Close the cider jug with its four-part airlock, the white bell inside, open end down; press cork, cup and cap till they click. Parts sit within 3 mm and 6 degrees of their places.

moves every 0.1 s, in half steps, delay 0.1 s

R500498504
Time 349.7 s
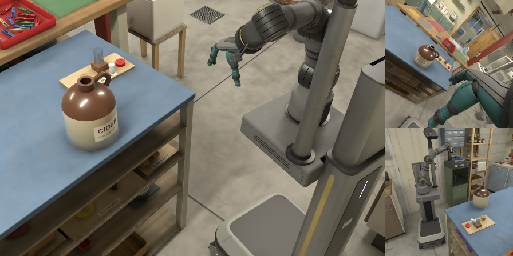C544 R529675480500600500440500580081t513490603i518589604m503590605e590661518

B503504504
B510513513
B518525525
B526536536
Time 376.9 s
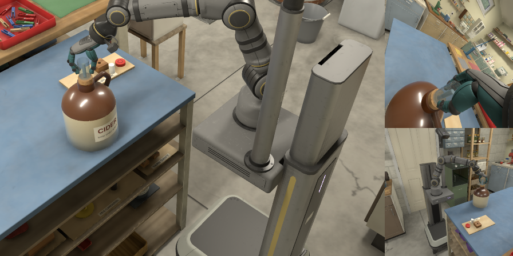C544 R434711524498600499400498500026t513519604i517558605m504556605e539660528

R498500502500500500500
R500498502500500498500
hold
hold
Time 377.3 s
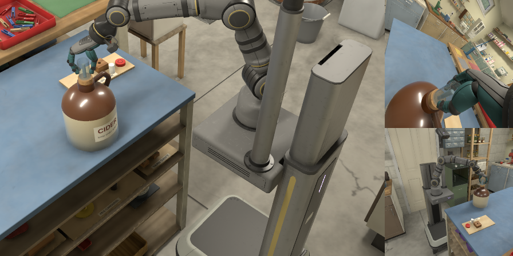C544 R434711524498600499400498500026t513518604i517558605m504556605e539660528

hold
hold
R500498502
R500496502
hold
R502496504
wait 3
R500498502t501513497i500491498m500496499
R500500502t499500500i500499500m500499500
Rt500499500i500501500m500501500
R502502502t500499500i500502500m500502500
Rt500499500i500502500m500503500
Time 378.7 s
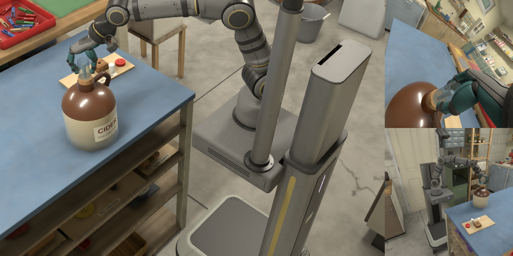C544 R434711524498600499400498500030t513516604i518559606m504557605e539660528

R502498502t500498500i500503500m500503500
R500490502t500493500i500508500m500508500
R500480504t500493500i500509500m500510500
R500466504i500506500
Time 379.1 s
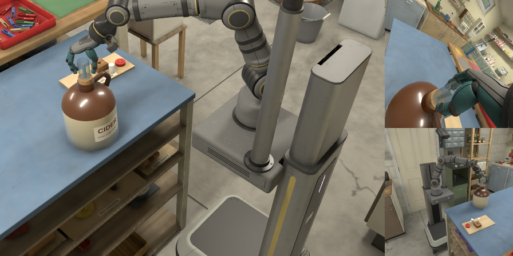C544 R434710524498600499400498500040t513512605i518565606m504564605e539660528

R502452504500502500500t500498500
R502436506500510500500
R502430514500522500500
R503450538500534498500
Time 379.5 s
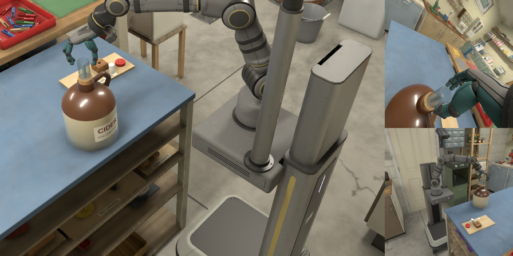C544 R434700525498600499400499506048t513509605i518569606m504570605e540660528

R503482560500540498500
R503516576500544498500
R503536580500546500500
R505546578500546500500
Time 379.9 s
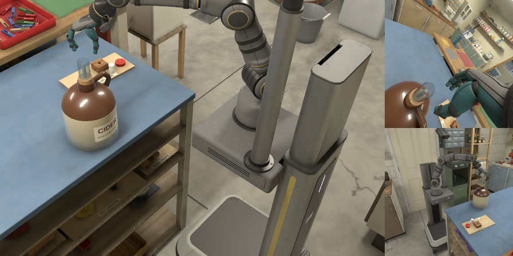C544 R435699534499600499404500527048t513509605i518569606m504570605e539660528

R505550576500546500500
R505552574500546500500
R503552574500546500500
R503550574502546500500
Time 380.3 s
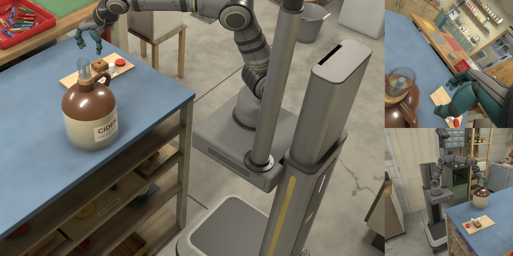C544 R436708547499600498415500553048t513509605i518569606m504570605e538660528

R503550574502546500500
R505550574500546500500
R505550574500546500500
R505550574500546498500
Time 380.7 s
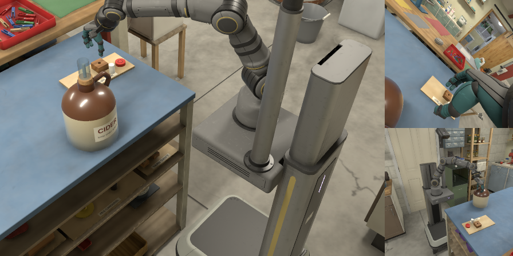C544 R436717559499600499433500574048t513509605i518569606m504570605e534662527

R503550574500546498500
R503552574500546500500
R505552576502546500500
R505552574502544500500
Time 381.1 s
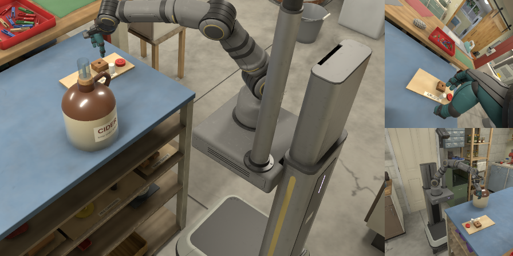C544 R437726572499600499456501590048t513509605i518569606m504570605e527667527

R505550574500544500500
R503552572500546500500
R505552574500546500500
R505554572500546500500
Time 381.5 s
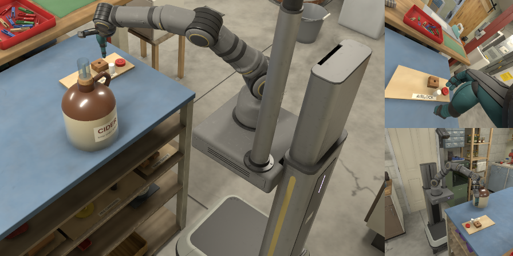C544 R438735585499600499482500598048t513509605i518569606m504570605e518674528

R505558568500544500500
R503562562500538500500
R503566556500530500500
R503564548500518500500
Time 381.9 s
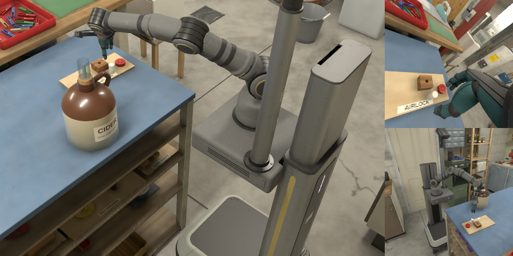C544 R439747597500600500510501600048t513509605i518569606m504570605e508687535

R503558538
R502546526
R504534516
R504522510
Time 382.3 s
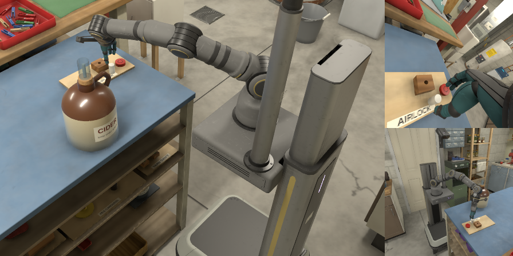C544 R439755602500600499514501599048t513509605i518569606m504570605e506692538

R506514508
R504510506
R504506506
hold
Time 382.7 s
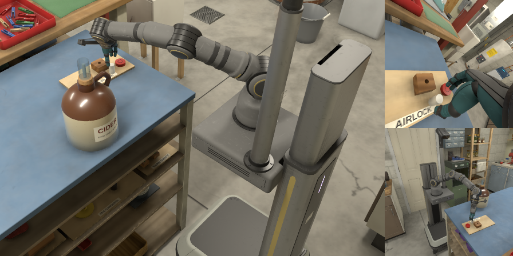C544 R440758603500600500513501599048t513509605i518569606m504570605e505693539

hold
hold
hold
R502508500t500506500i500496500m500495500
R504518500
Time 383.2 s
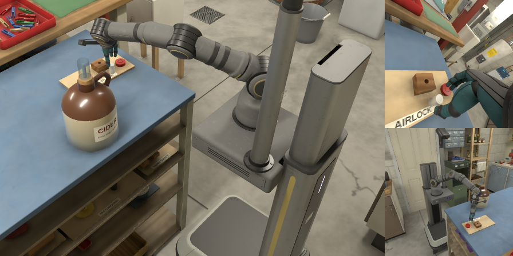C544 R440758603500600500513500599048t513509605i518569606m504569605e505693539

R506526500i500495500m500495500
R504528500502500500500t500504500i500495500m500495500
R502522500t500504500i500494500m500495500
R500514502t500504500i500494500m500495500
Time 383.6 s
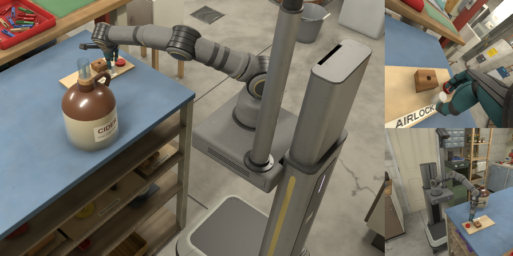C544 R440763603500600500513500599035t513515605i518563606m504562605e505694538

R502506502t500504500i500493500m500495500
Rt500504500i500493500m500495500
Rt500504500i500493500m500495500
Rt500505500i500493500m500495500
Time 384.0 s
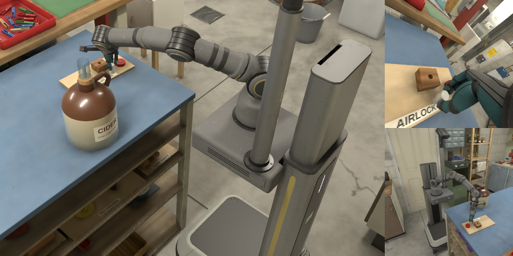C544 R441764603500600500513500599023t513520605i518554606m504556605e505695538

Rt500505500i500493500m500495500
Rt499500500i500498499m500495500
Rm500495500
R500500502m500495500
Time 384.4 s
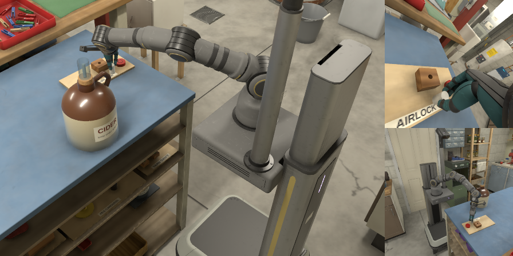C544 R441764603500600501513500599017t512520605i518551606m504550606e505695538

Rt501501500m500495500
Rt501507499i500497499m500500499
Rt501510498i500496499m500500499
Rt500508498
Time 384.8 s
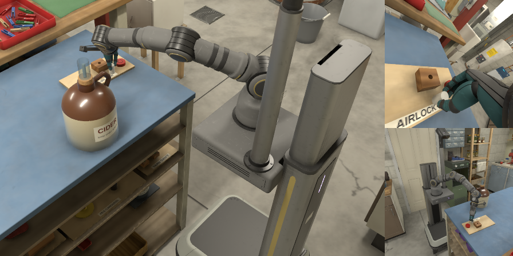C544 R440764603500600500513500599015t513522605i518550605m504549606e504695538

Rt500506499m500498499
R502494502
R502486502i499495499
R502474498
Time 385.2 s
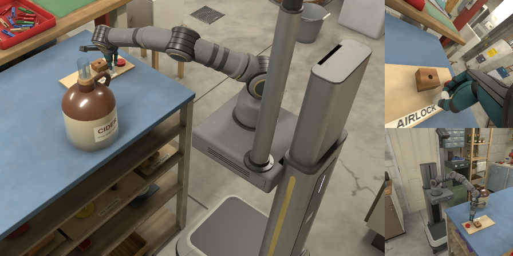C544 R440764603500600500513500599015t512522605i518550605m504549605e505695538

R500460492
R500446480500494498500e512474482
R499436466500482498500e521458470
R499432454500470500500
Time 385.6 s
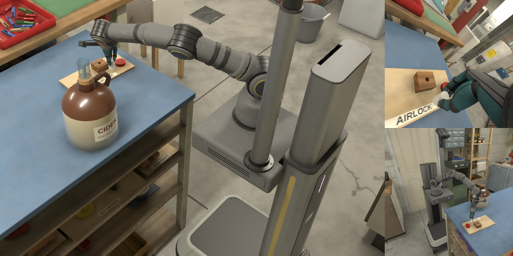C544 R440755600500600501510499600015t512522605i518550606m504549605e507690535

R499432448500462500500
R499434444498456500500
R497436442498454498500t501507498
R497436440500454498500
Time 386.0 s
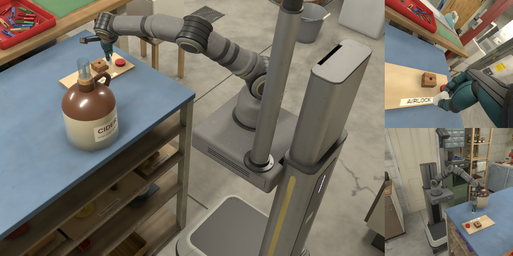C544 R440745592500600500488500599015t512522605i518550606m504549605e512682531

R497436440500456500500i500495498
R499438440500456500500
R499438440498454500500t500505499i500496498
R499438440498454500500i500496499
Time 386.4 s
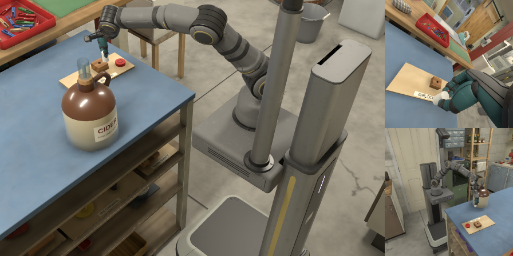C544 R439734581500600501462499592015t512522604i518550605m504549605e521672528

R497436442500454500500
R497436440500454500500
R497436440500454498500
R497438440498456498500
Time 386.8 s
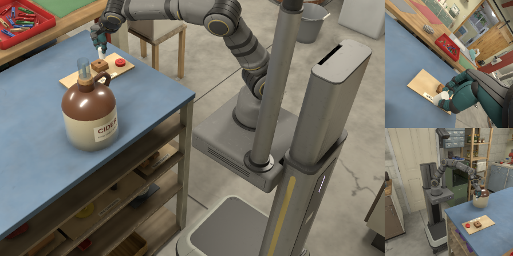C544 R438723570500600501437499578015t512522604i518550606m504549605e530665528

R497438442498456500500
R497438442498456500500
R497436442500454500500
R497436442500454500500
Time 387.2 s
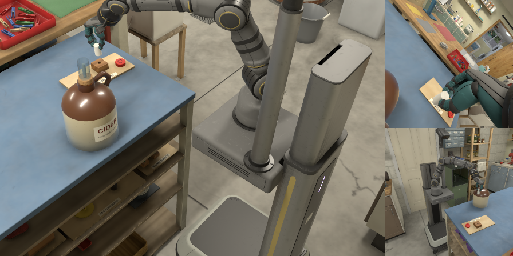C544 R437711558500600501417500556015t512522604i518550606m504549605e537661530

R497438442500454500500
R497438440498454500500
R497438440498454500500
R497440438498454500500
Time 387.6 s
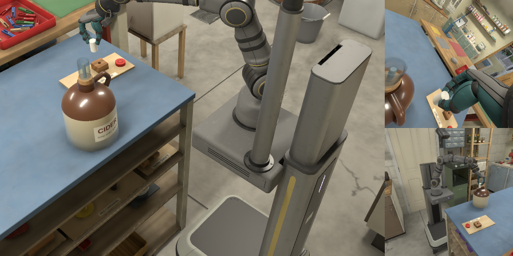C544 R436701548500600501405500530015t512522604i518550606m504549605e540659532

R497442436500454500500
R497450432500458500500
R497458428500466500500t502506499
R497470428498476500500
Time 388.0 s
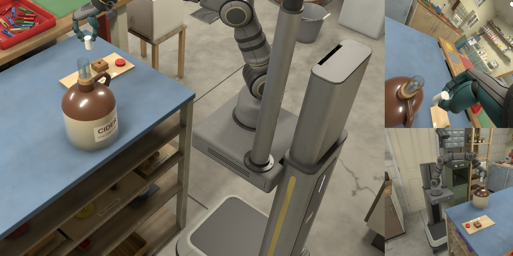C544 R435692537500600501400500508015t512522604i518550606m504549605e539660532

R497482430
R497492442
R497498456
R498504476
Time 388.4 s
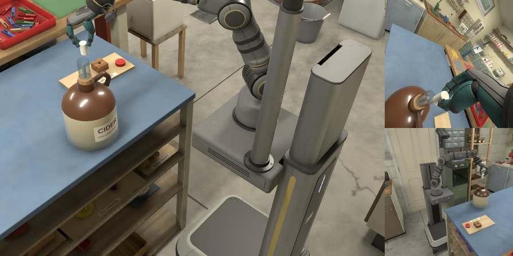C544 R435689525500600501400500500015t513522604i518550606m504548605e537661530

R496508492
R496510502
hold
R498504504
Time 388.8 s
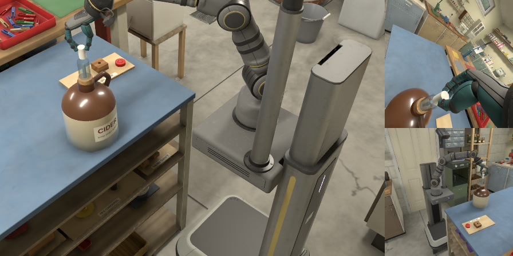C544 R434691523500600500400500500015t513522604i518550606m504548605e537661529

hold
hold
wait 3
R502508506496500500500
R502518506492500502500
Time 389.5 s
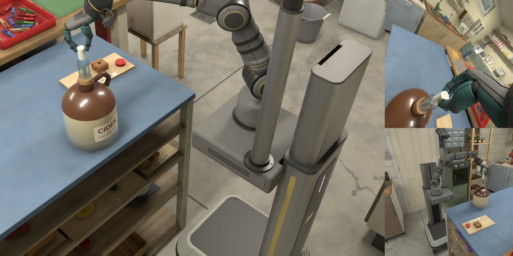C544 R434691523500600500400500500015t513522604i518550606m504548605e537661529

R502526508490500502500
R502528506492500502500
R502526504t500505499
R500522502
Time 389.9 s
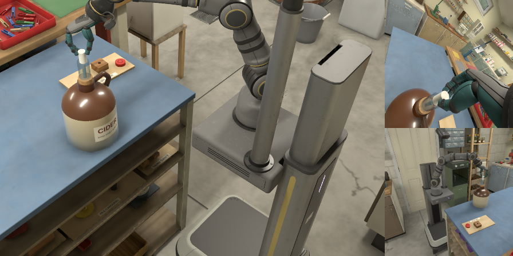C544 R434695524499600496400499500015t513522604i518550606m504548605e538660530

R500516502498500500500
R500510502
hold
hold
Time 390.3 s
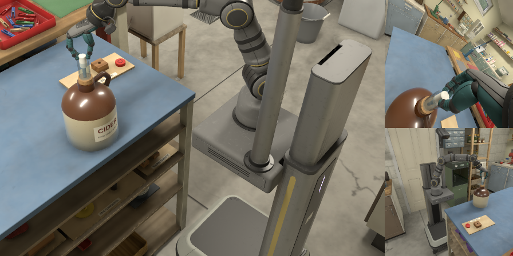C544 R434698524499600495400499500015t512522604i518550606m504548605e539660530

hold
Rt500504500i499497499
Rt500501500i500499500m500499500
Rt500499500i500501500m500501500
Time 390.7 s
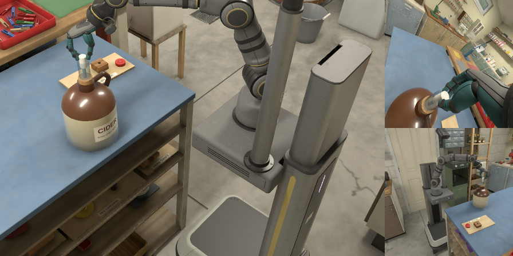C544 R434699524499600495400499500016t512521605i518550606m504548605e539660530

Ri500501500m500502500
Rt500498500i500502500m500502500
Rt500498500i500503500m500503500
Rt500495500i500507500m500507500
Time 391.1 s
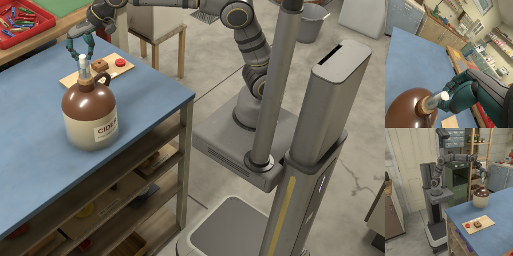C544 R434699524499600495400499500019t512520605i518552606m503550605e539660530

Rt501493500i500511500m500512500
Rt501496500
Rt501499500
Rt500501500
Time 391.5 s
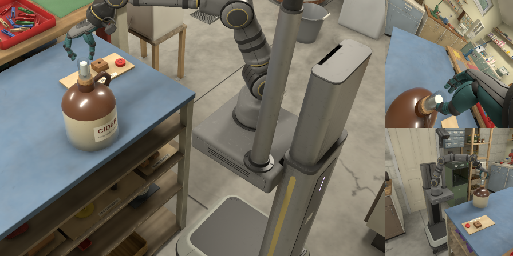C544 R434699524499600495400499500035t512514605i518562606m503562605e539660530

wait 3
R502490504t500496500i500504500m500505500
R502482512t500490500i500510500m500510500
R505490534t500488500i500512500m500513500
R507510562500502500500
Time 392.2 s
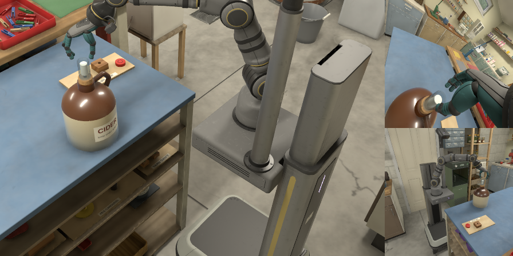C544 R434697524499600495400499500048t512509605i518570606m503570606e539660531

R511538588502506500500
R514558604502510500500
R514570612502512500500
R514576614502512500500
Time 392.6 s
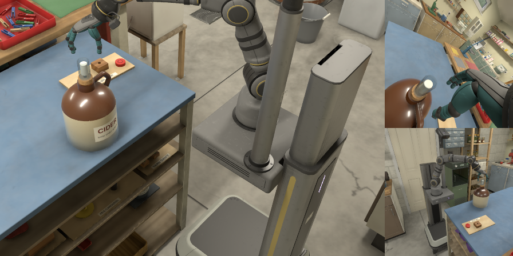C544 R436702537499600495400499503061t512503605i518576606m503577606e540659533

R514576616502512500500
R516578614502512500500
R516578614502512498500
R516578614502512498500e474512520
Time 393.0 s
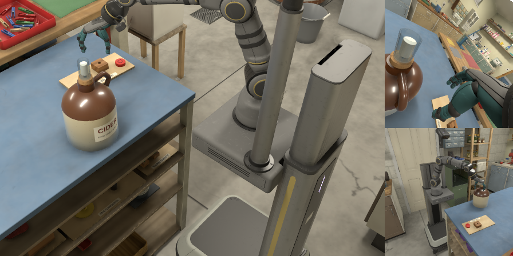C544 R438715556498600496401499510061t512502605i518576606m503577606e540659537

R514576614502514500500
R514578614504514500500
R514578612504514500500
R516578612504512500500
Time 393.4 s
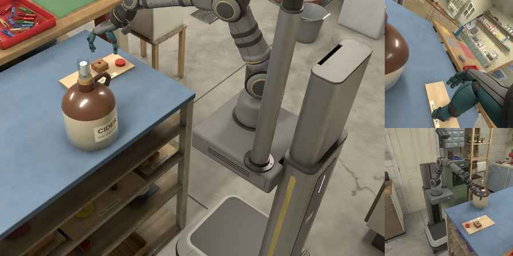C544 R441729576499600497402499518061t512502605i518576606m503577606e535662541

R516578612502512500500
R516578612502512500500
R514580612502512500500
R514580608502512500500
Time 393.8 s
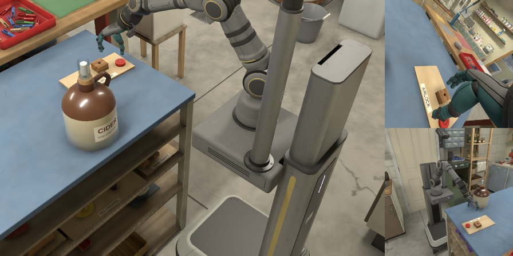C544 R444745597499600499403500526061t512502605i518576606m503577606e528669553

R512578594502510500500
R511574576
R507562552
R505546534
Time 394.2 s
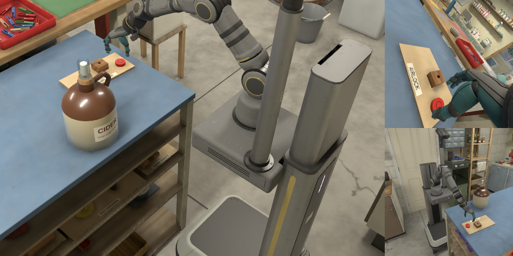C544 R446757612500600500405500530061t512502605i518576606m503577606e525675560

R500530520
R498518512
R498510508
R498504504
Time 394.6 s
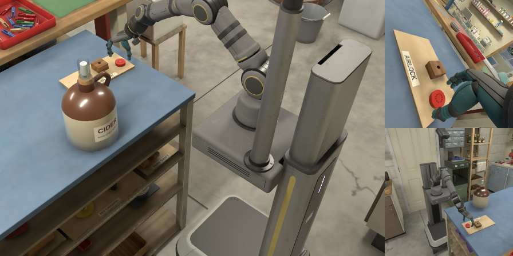C544 R446764617500600500405500531061t512502605i518576606m503577606e523680565

R500502502
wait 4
R500500500
hold
hold
R500508498t500503500i499497500m500495500
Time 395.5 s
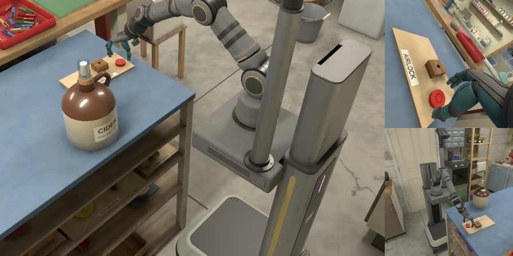C544 R446765617500600500405499531061t512502605i518576606m503577606e523680565

R500518496
R502526496t500503500m500495500
R502526498t500503500i500498500m500495500
R502520500t500503500i500498500m500495500
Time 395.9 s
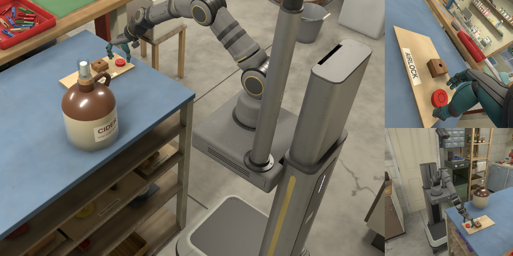C544 R446767616500600500405500531055t513505605i517573606m503572606e523681566

R500514500t500503500i500497500m500495500
Rt500503500m500495500
Rt500503500i500497500m500494500
Rt500503500i500497500m500494500
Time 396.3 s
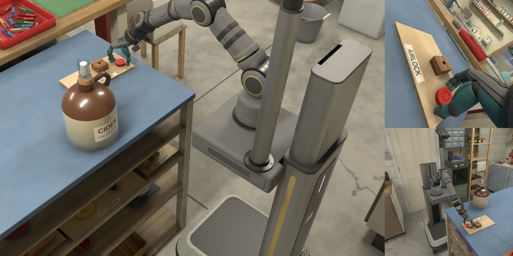C544 R446770616500600500405500531048t513508605i517571606m503566606e522682567

Rt500504500i500497500m500494500
Rt500504500i500496500m500494500
Rt500504500i500495500m500494500
R502500502500500498500t500499499i500494499m500500499
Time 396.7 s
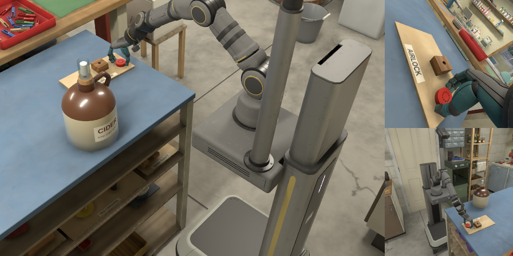C544 R446770616500600500405500531039t513511605i517567606m503559606e522682567

Ri500493499
Ri500494500
hold
R500498500t500503500i501500500
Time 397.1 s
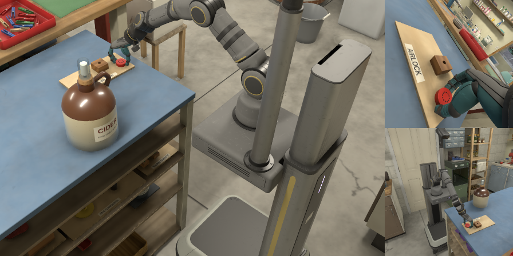C544 R446770616500600500405500531037t513510604i517559605m503559605e522683567

Rt500512499i500496498m500497499
R500496500t501516499i500493498m500496499
R502486502t501511499i500494498
R502472498t501511499i500492499
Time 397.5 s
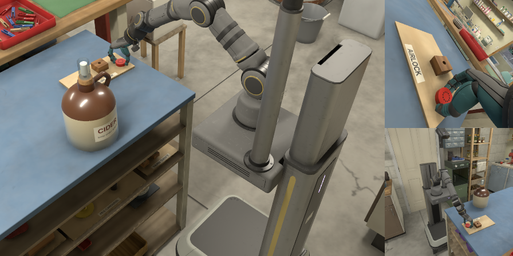C544 R446770616500600500405500531034t513513604i518559605m503559605e522683567

R500452486t501514498i499490498m500495499
R497436468500498500500t501515498m500494499
R493420444500494500500t501518497i499488497m500492498
R493412426500492500500i500487497
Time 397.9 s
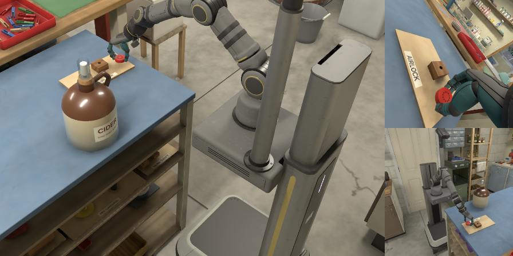C544 R446763614500600500405500530033t513513604i518559605m503559605e523679563

R491410412498490500500t501520496m501492498
R492410406498490500500t501521495i499486496e527450434
R490412402498488500500t502524494i499485495m501492497
R490412402500488500500m500491497
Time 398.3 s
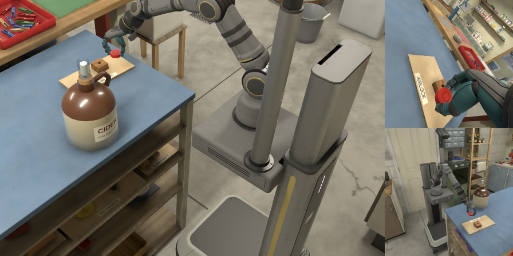C544 R444748600500600500403500525032t513513604i518558605m503558605e527669553

R490412404500488500500
R490412404500488500500
R490412404500488500500
R490412404498488500500
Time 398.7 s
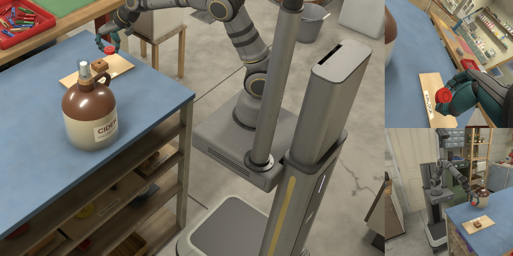C544 R442733583500600500402500518032t513513604i518558605m503558605e533663543

R490414404498488498500
R490414406498488498500
R490414406500490500500
R490412404500490500500
